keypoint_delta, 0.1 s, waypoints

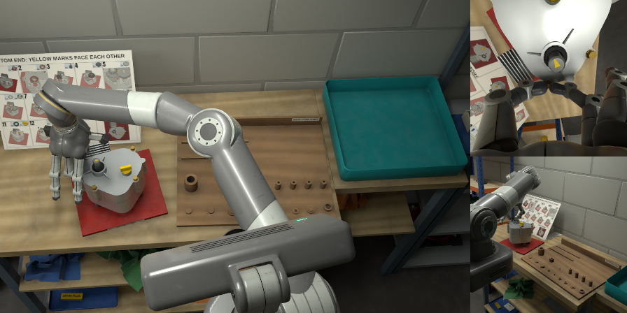R -370 1277 794, 0 100 0, -17 0 -99, 2, tips 0 -14 158, 30 108 169, 0 11 159, -30 108 169. Base. Camera 1441, 4 84 54, 100 -4 0

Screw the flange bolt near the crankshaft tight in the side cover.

R499512500505500494499500506t500510494i500496502m500483490r500497502 B500500499
